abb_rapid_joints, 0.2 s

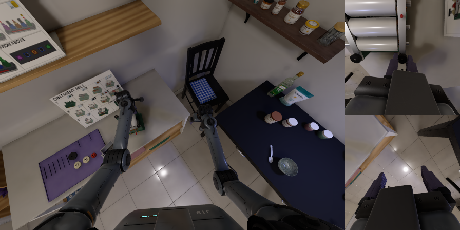R joints 6 -1 -5 86 0 -92 5, 468 -208 97, 0 0 -100, 0 -100 0, 94. L joints 28 -1 0 59 21 -87 72, 581 264 114, 0 0 -100, 100 5 0, 24. Torso joints 613. Base. Camera 216 -3 920, 36 -2 -93, -6 -100 0
T_ROB_R: MoveAbsJ [6.2,-0.6,-5.0,86.1,-0.3,-92.3,5.3], vmax, fine, tool0;
T_ROB_R: g_MoveTo 94.0;
T_ROB_L: MoveAbsJ [28.1,-1.2,0.3,59.0,20.8,-87.0,72.4], vmax, fine, tool0;
T_ROB_L: g_MoveTo 24.3;
Set_torso [613.3];
Set_base [0.0,0.0,0.0];

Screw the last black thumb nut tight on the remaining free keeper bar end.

T_ROB_L: MoveAbsJ [27.3,0.2,1.3,60.0,6.6,-87.5,55.1], vmax, fine, tool0;
T_ROB_L: g_MoveTo 16.4;
Set_base [0.1,0.1,0.0];
